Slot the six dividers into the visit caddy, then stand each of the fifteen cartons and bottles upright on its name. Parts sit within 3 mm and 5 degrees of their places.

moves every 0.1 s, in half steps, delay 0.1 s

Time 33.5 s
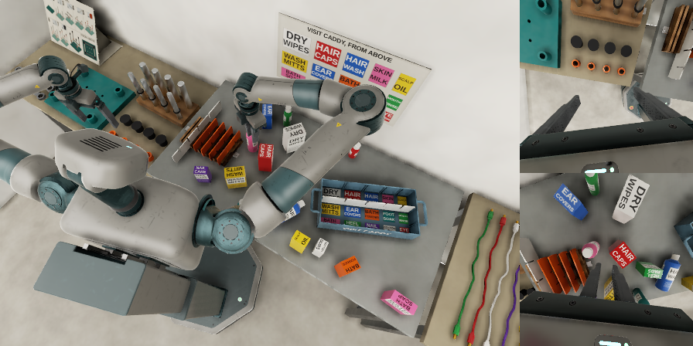C564 R477726403501600500560499420026e549638371 L333721416500600500597500477128e264657367

R358542572501474502500e373528612
R359546570501474502500e371536602
R361548570501474502500e368542591
R361548570501472502500e367546580
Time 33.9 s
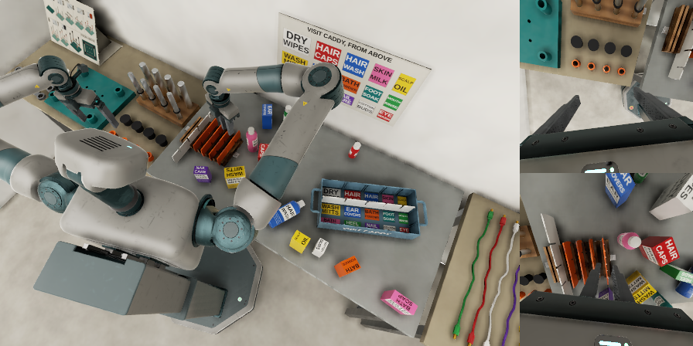C564 R452733415501600499572499431026e526643389 L333721416500600500597500477128e264657367

R363546569503472503500
R375544562504476501500
R396542552504480501500
R426538539502486500500
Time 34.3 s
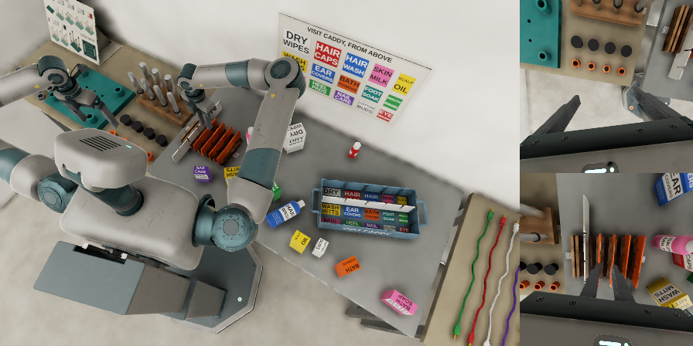C564 R429741426501600499582499443026e504651400 L333721416500600500597500477128e264657367

R454530526501490502500
R476520515
R488514507
hold
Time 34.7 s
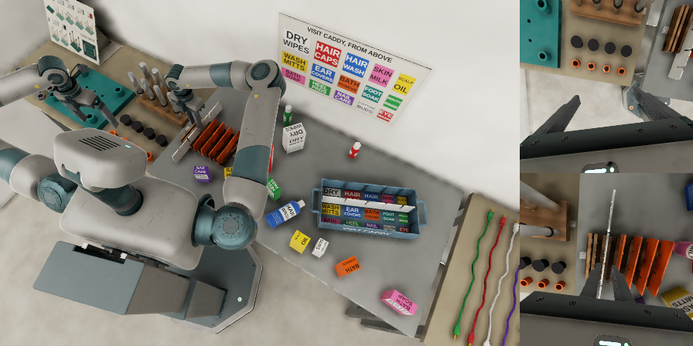C564 R421746431500600499585499448026e497655402 L333721416500600500597500477128e264657367

hold
hold
hold
hold
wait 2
